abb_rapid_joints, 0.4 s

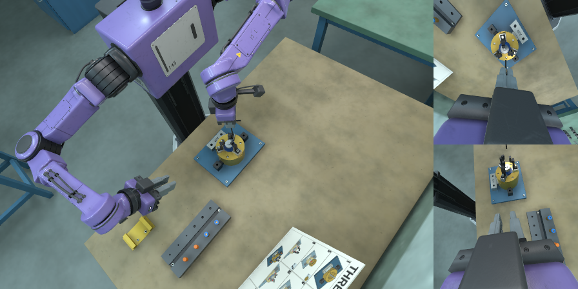R joints 136 104 49 111 -19 -107 -43, 384 -354 192, 0 71 -71, 100 0 0, 20. L joints 111 2 84 86 -36 -106 -25, 416 -99 229, 0 1 -100, -63 77 1, 3. Torso joints 789. Base. Camera 715 -342 898, -38 22 -90, 74 66 -15
T_ROB_R: MoveAbsJ [136.1,103.7,49.4,111.1,-19.5,-106.7,-43.2], vmax, fine, tool0;
T_ROB_R: g_MoveTo 20.2;
T_ROB_L: MoveAbsJ [110.7,2.2,84.4,85.9,-35.5,-105.7,-25.1], vmax, fine, tool0;
T_ROB_L: g_MoveTo 3.2;
Set_torso [789.4];
Set_base [0.0,0.0,0.0];

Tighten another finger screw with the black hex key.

T_ROB_R: MoveAbsJ [136.1,103.7,49.5,111.1,-19.4,-106.8,-43.1], vmax, fine, tool0;
T_ROB_L: MoveAbsJ [120.9,-2.1,72.9,81.1,-27.5,-94.6,19.9], vmax, fine, tool0;
T_ROB_L: g_MoveTo 0.3;
Set_base [-0.1,0.0,0.0];
